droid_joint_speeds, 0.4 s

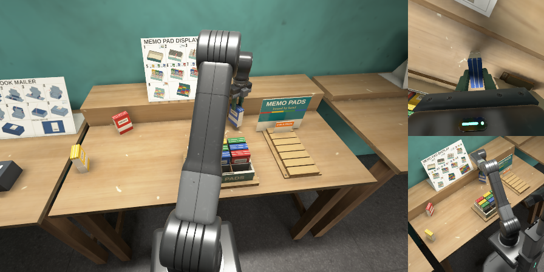R joints 17 56 51 0 73 -44, 674 -256 139, 0 0 -100, 45 -89 0, 30. Torso joints 473. Base. Head -6 44. Camera -85 -11 698, 71 -8 -70, -11 -99 0

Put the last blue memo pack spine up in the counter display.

[-0.10, -0.54, 0.65, -0.02, -0.12, -0.51, 0.78, 0.000, 0.000, 0.000, 0.000, 0.00, 0.00]
